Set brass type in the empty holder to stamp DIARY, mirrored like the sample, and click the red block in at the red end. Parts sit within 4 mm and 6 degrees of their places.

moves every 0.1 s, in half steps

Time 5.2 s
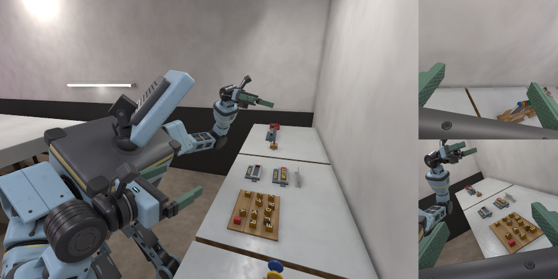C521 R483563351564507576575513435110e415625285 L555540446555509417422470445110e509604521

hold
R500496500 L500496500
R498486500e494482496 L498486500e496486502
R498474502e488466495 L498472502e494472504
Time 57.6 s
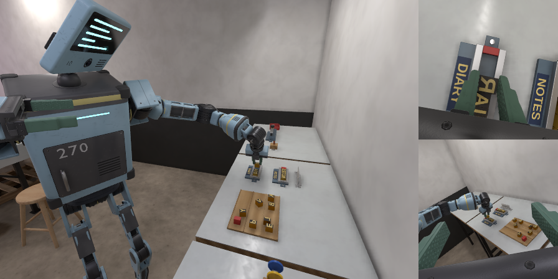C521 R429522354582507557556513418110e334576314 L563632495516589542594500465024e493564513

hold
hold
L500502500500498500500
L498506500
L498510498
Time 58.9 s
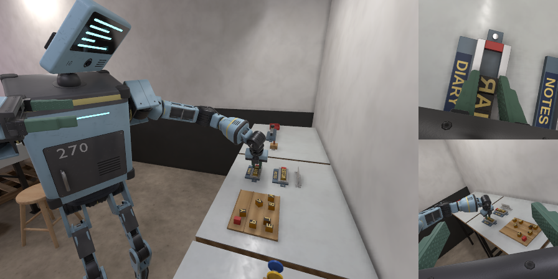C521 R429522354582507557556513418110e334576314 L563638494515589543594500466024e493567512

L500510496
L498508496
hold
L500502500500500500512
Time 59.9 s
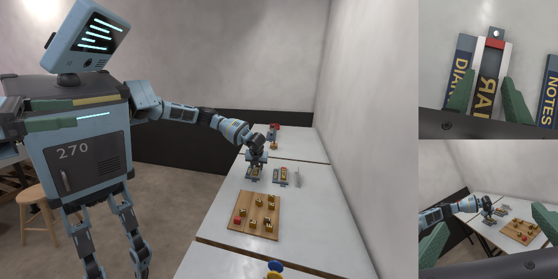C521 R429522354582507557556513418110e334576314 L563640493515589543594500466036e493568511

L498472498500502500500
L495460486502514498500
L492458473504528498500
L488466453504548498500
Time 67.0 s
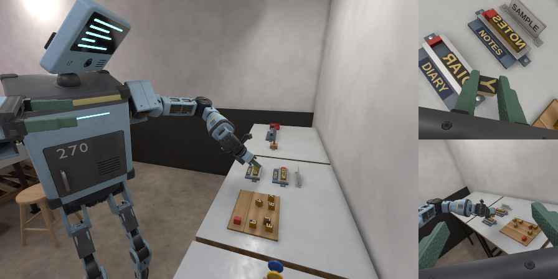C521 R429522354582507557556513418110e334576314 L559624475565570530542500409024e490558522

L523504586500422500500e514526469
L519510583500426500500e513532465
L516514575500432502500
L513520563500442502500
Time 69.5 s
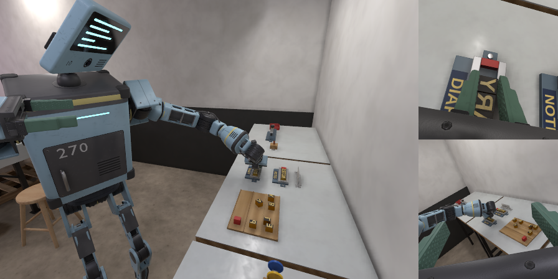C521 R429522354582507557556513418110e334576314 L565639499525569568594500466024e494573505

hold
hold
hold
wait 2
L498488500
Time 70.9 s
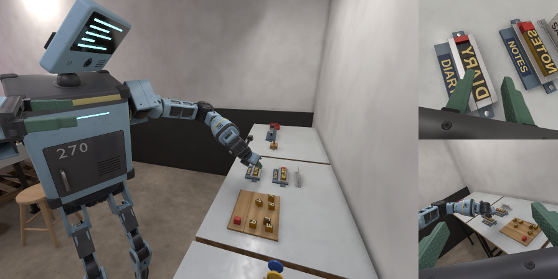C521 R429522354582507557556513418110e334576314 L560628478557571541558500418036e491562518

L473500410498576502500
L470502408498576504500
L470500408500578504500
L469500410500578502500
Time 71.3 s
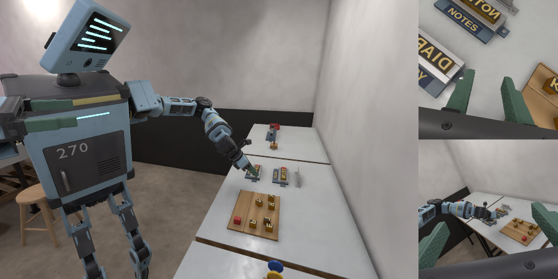C521 R429522354582507557556513418110e334576314 L553628459568573503504500400036e489557523

L467500410500576502500
L463500411500576504500
L463500411500576504500
L463500413500574502500
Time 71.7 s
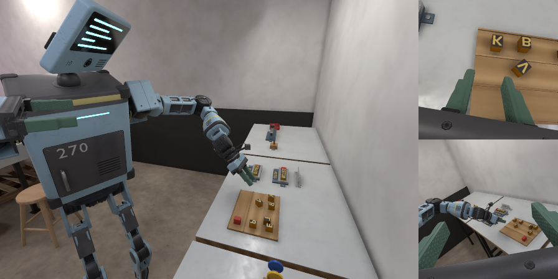C521 R429522354582507557556513418110e334576314 L545628439557575467449500414036e489556523

L461500417500572502500e511506483
L464498427502566502500
L469498434502560500500
L469500440502556500500
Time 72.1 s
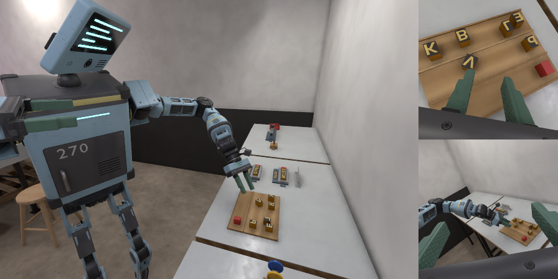C521 R429522354582507557556513418110e334576313 L538628423534576445415500448036e491558519

L469502440502556500500
L467500440504558500500
L465502439504560500500
L463502435504564500500
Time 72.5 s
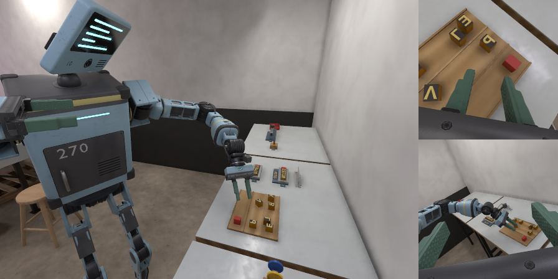C521 R429522354582507557556513418110e334576314 L531629410508578437401500488036e495563511

L461506439502562500500
L466506447500554500500
L475510460502544500500
L484514471502530498500
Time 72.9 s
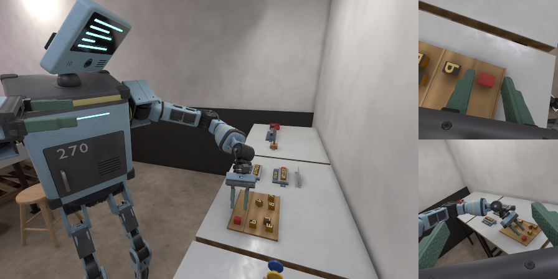C521 R429522354582507557556513418110e334576314 L524630398482578441404500528036e498571497

L491514485502516498500
L496508494500506500500
hold
L500502500500500500500
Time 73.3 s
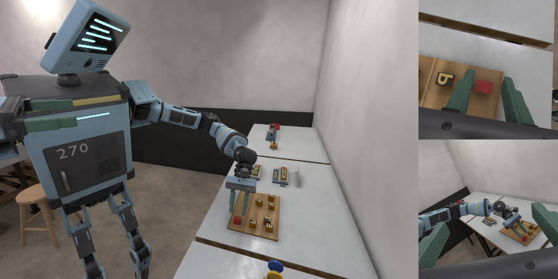C521 R429522354582507557556513418110e334576314 L522632396478579442406500535036e498572494

hold
L502506500
L502518502
L502530502500502500500
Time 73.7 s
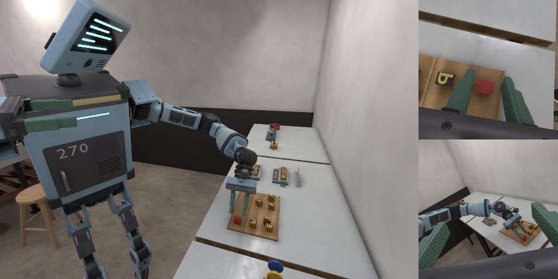C521 R429522354582507557556513418110e334576314 L523634396478579442406500535036e498573493

L502532500
L500526500
L500516500
L500508500
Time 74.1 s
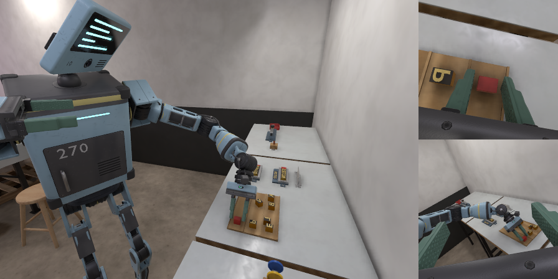C521 R429522354582507557556513418110e334576314 L523639396478579443407500536036e497576492

hold
hold
L500500500500500500479
hold
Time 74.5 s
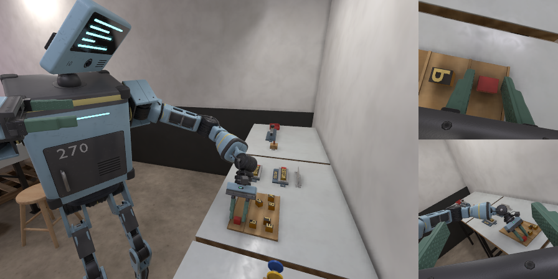C521 R429522354582507557556513418110e334576314 L523640396478579443407500536034e497576492

hold
hold
hold
hold
L500486500
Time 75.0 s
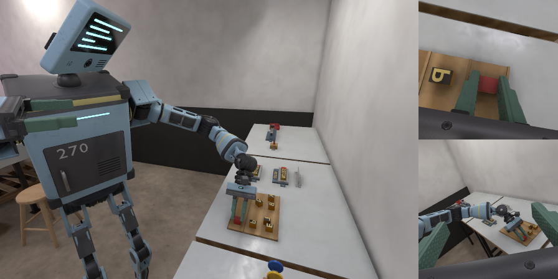C521 R429522354582507557556513418110e334576314 L523640396477579443407500536024e497576492

L500472500
L500460500
L500456504500498500500e507474513
L507454513500488500500
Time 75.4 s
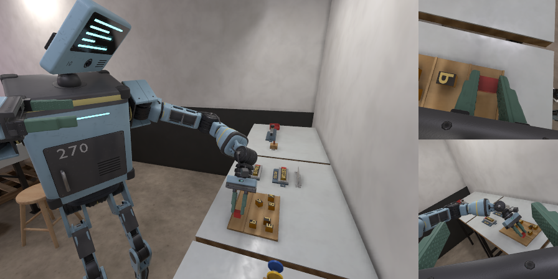C521 R429522354582507557556513418110e334576314 L523631397479579442406500534024e498572494

L516456527500474500500
L528466550500452500500
L540478569500436502500
L542490577498432502500
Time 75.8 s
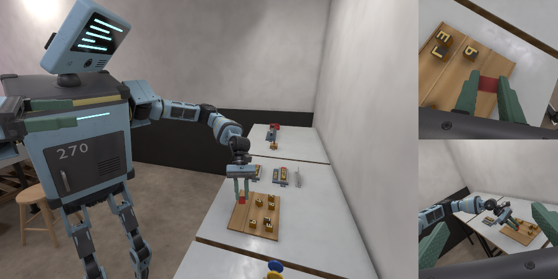C521 R429522354582507557556513418110e334576314 L530624409502579439400500497024e496564507

L542496575498432500500
L540500575500432500500
L538500573500434502500
L538500575500434502500
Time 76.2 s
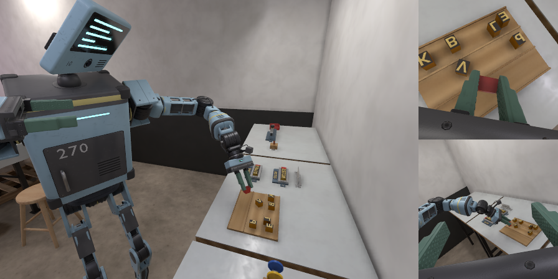C521 R429522354582507557556513418110e334576314 L538624425531579447413500450024e492556519

L540500579500432502500
L541500585500428500500
L541502589500424500500
L542502593498422500500
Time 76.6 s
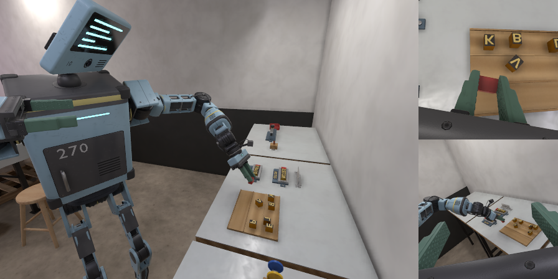C521 R429522354582507557556513418110e334576314 L547624443554579470451500413024e489552525

L542500595498422500500
L540500595500422502500
L538500595500420502500
L534502596500420502500
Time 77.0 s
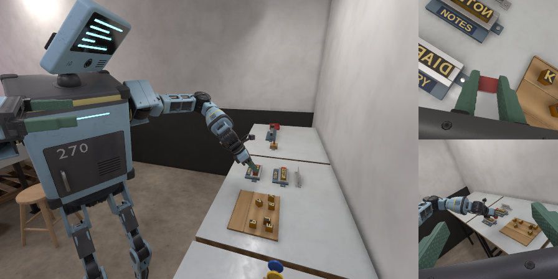C521 R429522354582507557556513418110e334576314 L555624464561579504508500400024e488551525

L532502596500422500500
L532502596500424500500
L530502596500422502500
L528502592500422502500
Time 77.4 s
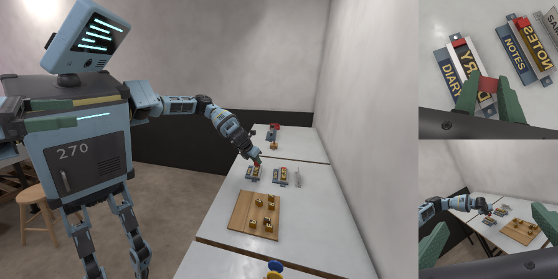C521 R429522354582507557556513418110e334576313 L562624485548579537562500421024e490554522

L525506586500426500500
L522512578500434500500
L517522567502444500500
L512528549500456500500
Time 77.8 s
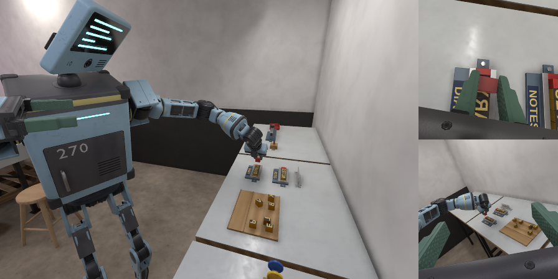C521 R429522354582507557556513418110e334576314 L566628501526579556591500458024e493560516

L508530527500474500500
L505526514500488500500
L502516504
hold
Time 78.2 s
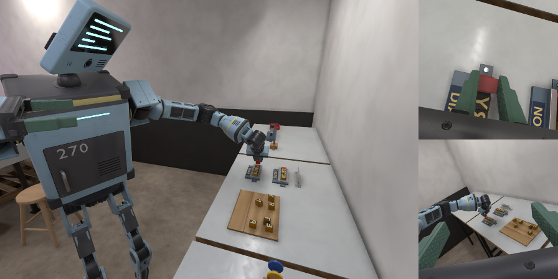C521 R429522354582507557556513418110e334576314 L567632504521579558594500466024e494564512

L500500500
hold
L500502500
L500508500
L498514498
L498518496
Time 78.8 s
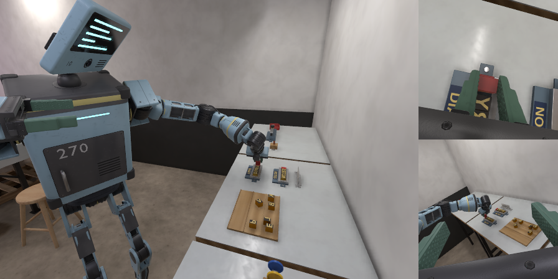C521 R429522354582507557556513418110e334576314 L567634504521579558594500466024e494565512

L498520496
L500518498
L500516498
L500514500
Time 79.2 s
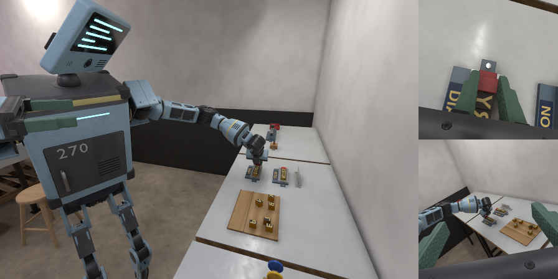C521 R429522354582507557556513418110e334576314 L566638503521579558594500466024e494567510

L500514500
L500512500
L500516500
L500524500
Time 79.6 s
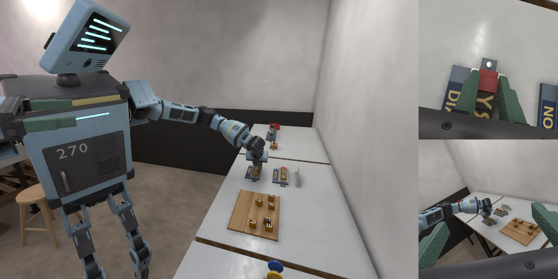C521 R429522354582507557556513418110e334576314 L566639503521579558594499466024e494568510

L500530500
L500534500
L500538500
L500540500
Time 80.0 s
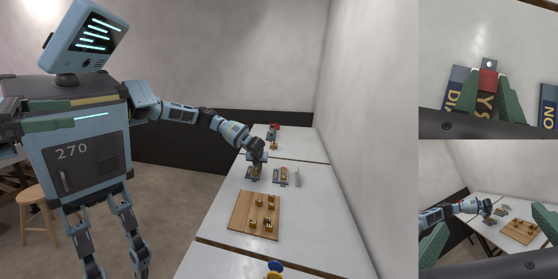C521 R428522354582507557556513418110e334577314 L566639503522578559594499466024e494569509

hold
hold
L500528500
L500518500
L500508500
